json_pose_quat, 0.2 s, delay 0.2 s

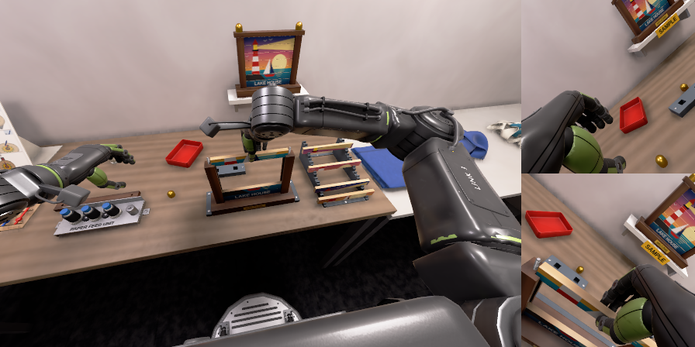R 469 -39 229, 7 2 -100, 99 10 8, 7, tips 15 34 124, 21 56 126, 4 57 125, -12 55 122, -28 53 110. L 458 292 223, 41 -10 -91, -88 21 -42, 49, tips 14 -15 124, 20 -78 126, 4 -79 125, -12 -79 122, -28 -81 109. Base. Camera 101 -10 556, 66 -10 -74, -15 -99 0
{"right": {"position": [0.469, -0.039, 0.229], "rotation": [0.019, 0.670, 0.741, 0.034], "gripper": 0.007, "thumb": [0.015, 0.034, 0.124], "index": [0.021, 0.056, 0.126], "middle": [0.004, 0.057, 0.125], "ring": [-0.012, 0.055, 0.122], "little": [-0.028, 0.053, 0.110]}, "left": {"position": [0.458, 0.292, 0.223], "rotation": [0.134, -0.604, 0.767, -0.171], "gripper": 0.049, "thumb": [0.014, -0.015, 0.124], "index": [0.020, -0.078, 0.126], "middle": [0.004, -0.079, 0.125], "ring": [-0.012, -0.079, 0.122], "little": [-0.028, -0.081, 0.109]}, "base": [0.000, 0.000, 0.000]}

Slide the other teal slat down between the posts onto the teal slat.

{"right": {"position": [0.469, -0.038, 0.210], "gripper": 0.000, "thumb": [0.013, 0.048, 0.119], "index": [0.021, 0.047, 0.123], "middle": [0.004, 0.054, 0.123], "ring": [-0.012, 0.051, 0.120], "little": [-0.028, 0.054, 0.110]}, "left": {"thumb": [0.015, -0.015, 0.124]}}
